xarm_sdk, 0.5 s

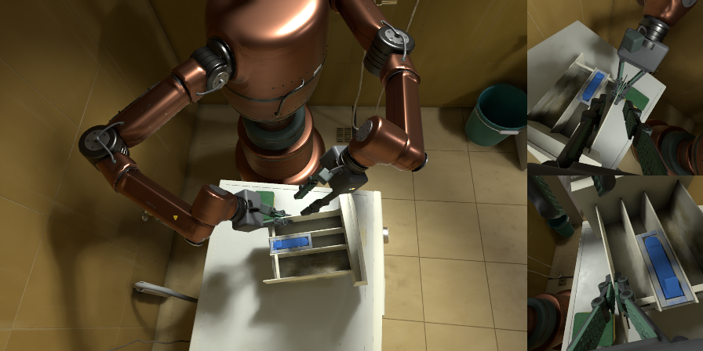R 523 -369 979, 36 50 -79, 81 -58 0, 2. L 554 -320 1108, -22 -54 -82, -93 37 0, 34. Camera 763 -518 1954, -36 18 -91, 65 75 -11
right.set_servo_cartesian([523.0, -369.3, 978.9, -180.0, -37.7, 54.4])
right.set_gripper_position(14)
left.set_servo_cartesian([554.3, -320.4, 1108.3, 180.0, -35.3, -112.0])
left.set_gripper_position(211)

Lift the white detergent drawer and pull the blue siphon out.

right.set_servo_cartesian([481.2, -306.3, 1005.9, -179.5, -32.8, 67.2])
right.set_gripper_position(0)
left.set_servo_cartesian([554.0, -319.7, 1108.9, 180.0, -35.3, -112.0])
